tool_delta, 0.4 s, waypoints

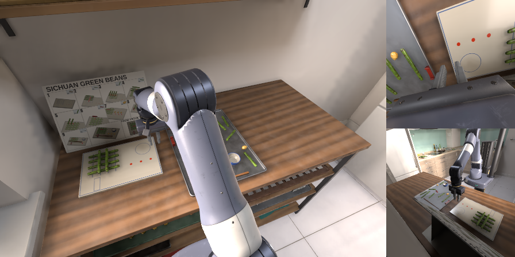R -165 597 535, 0 100 0, -94 0 -34, 23. Base. Camera 674, 0 70 72, 100 0 0

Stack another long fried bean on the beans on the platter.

R509369513500500499500 B500500500
